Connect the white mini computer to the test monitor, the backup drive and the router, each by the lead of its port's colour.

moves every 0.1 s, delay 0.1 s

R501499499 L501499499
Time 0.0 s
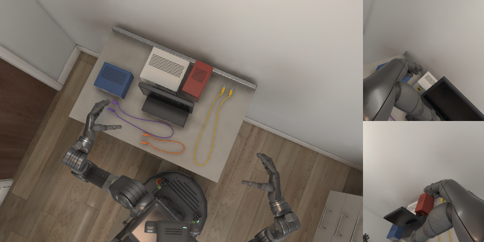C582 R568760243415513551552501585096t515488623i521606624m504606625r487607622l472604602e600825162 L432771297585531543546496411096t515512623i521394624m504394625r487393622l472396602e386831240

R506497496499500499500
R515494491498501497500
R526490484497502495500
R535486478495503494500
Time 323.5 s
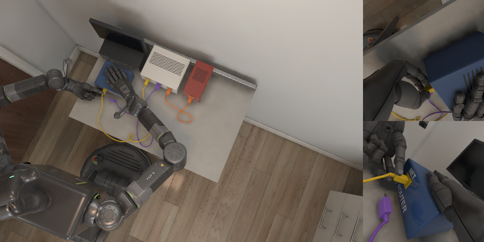C582 R423839346473590535448456573029t549606574i525644596m502654600r481646596l460623584e495781256 L402831335595523477522403495004t514462624i523441626m506445625r490457556l478459551e293783309

Rt503498502i505486513m506483516 L500500501
Rt501498501 L500500501
Rt499499501
R500530494
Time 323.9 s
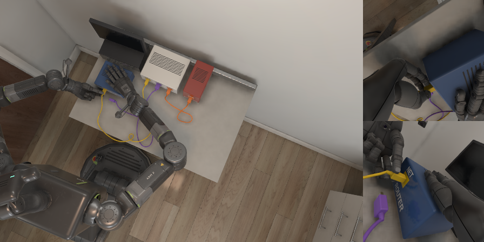C582 R423839347474589537447455572029t552605574i529643597m507653602r485645598l461623586e495780256 L402831334595522476521403492004t515463624i524441626m506445625r490457556l478459551e293783309

Rt500499502i500487512r500491508l499500501
Rm501484515r499491508
Ri499487512 L501501501501500500500
Rm500484514r499491509l500501499
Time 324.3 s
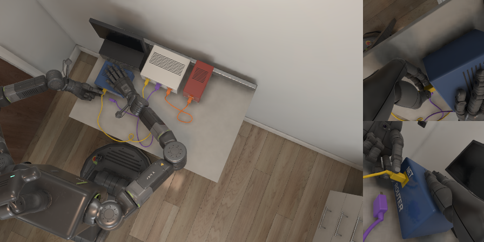C582 R423839347473589537447454571029t552605574i528643597m506653602r484644598l460622586e495780256 L402831334595522477521403492004t515463624i524441626m506445625r490457556l478459551e293783309

Ri499488512r499492508l500501499 L501501501501500499500
Rt500500501i499488512r499491509
Rt500500501m501485514l500502497
Rm501485514r499491509 L501501502
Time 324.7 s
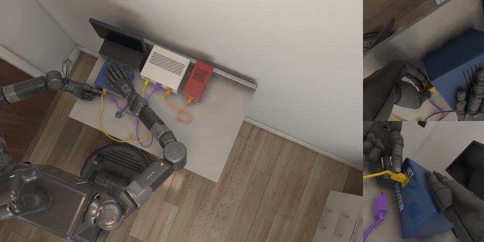C582 R423839347473589537446454571028t552605574i527643597m504653602r483644598l460623585e495780256 L402831334595522477520402491004t516463624i524441626m506445625r490457556l478459551e292783308

Ri500488511r499492508
Rt498499501l499501498
Rt499499501 Lt508450465i494529485m498525483r499500501l500500501
Rt498500501l500500499 Lt504469484i497516492m499512492r500502503l501501503
Rr500492508 Lt500498498i499499498m500495499r500502505l501502507
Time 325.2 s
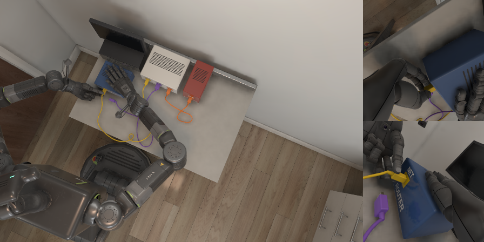C582 R423839347473589537446455571028t550605574i527643597m504653602r482644598l460623586e495779257 L402831334595522477520402491005t516463624i524441626m506445625r490457557l478459551e292783309

Lt499509500i500493499m500489500r500502508l500501504
Rm502485514r500493508 L501501502t500510501i500494500m501489501l500501502
Lt500510501i500495501r500500504l500500502
Rl500501498 L495501504t500503500i500499500
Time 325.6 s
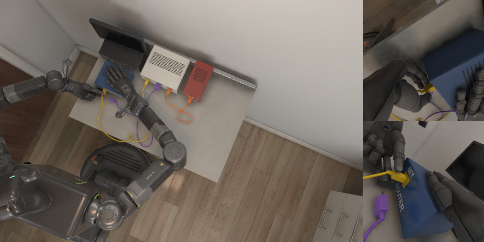C582 R423839347473589537446455571028t550606574i527643597m504653602r482645598l460622586e495780257 L402830334595521477520402490021t515471624i524435625m506436625r490460565l478461557e293783309

Rr500493507l500501497 L486499506500500501500m500496500
R500527495r500492508 L482489505502500504500i500501500m500496500l501500501
R501522495t499500502l499501497 L485473501504500510500
R502516495r500493507l499502496 L492459497507500515500m500501500e497470508
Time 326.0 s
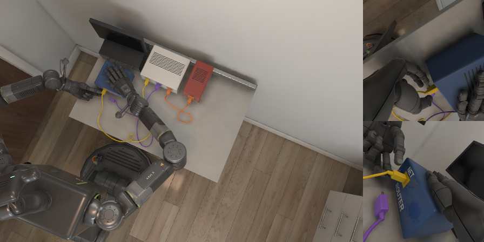C582 R423839347474589537446455571028t550606574i527643597m504653602r482644598l460622586e496779256 L397828335594525477523403489024t515473624i524434625m506432625r490460566l479460559e289779308

R502510495t500499501m502486513l499502495 L497454495507500517500m500502500l500501501e504469512
R502504496t501498501m502486513 L499454494507500517500m500502500e511471514
R501500496t502500499l500501498 L500455494507500516500
R501495496t505499499i499491509m501488511r499496504 L500460494507500514500m500501500
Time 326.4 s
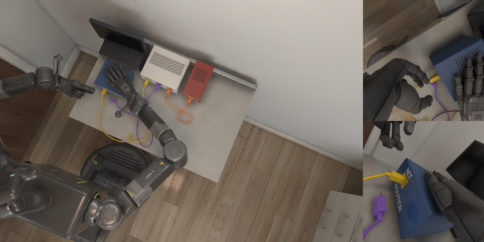C582 R424837347476591534445458572027t550604576i528640600m505651605r483642601l460623585e496774258 L395811333586547481544412480023t515473624i524435625m506434625r490460566l479461560e292768313

R501491496r499497503 L500469495505500511500
R502482495i499495504m501490508 L500480496503500508500
R503470492i499498501m500492507r500504495 L501490497
R506461489t501500499i499503497m499496503r500506493
